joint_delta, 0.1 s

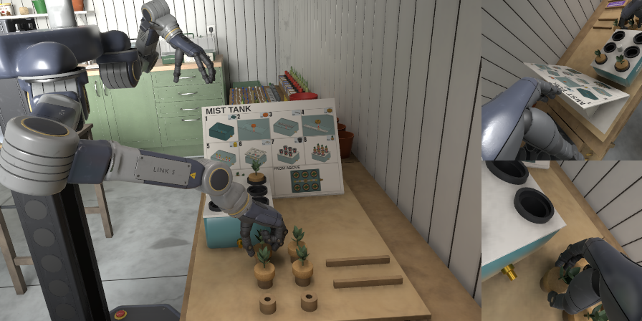R joints 68 85 -116 99 72 -29 15, 488 -264 57, -1 0 -100, 90 43 -1, 39, tips 15 19 125, 24 73 125, 7 73 126, -10 40 66, -22 39 59. L joints 87 94 -36 130 114 -93 29, 300 225 360, 0 0 -100, -92 40 0, 96, tips 15 12 123, 21 -106 124, 4 -106 125, -13 -107 122, -28 -104 102. Torso joints 562. Base. Camera 477 -1002 560, -3 93 -37, 100 1 -6

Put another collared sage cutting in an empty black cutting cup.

R500497498499496502501485t501504500i499499500m500499499r500500499l501500499 L500501500500500500500500 B500500500
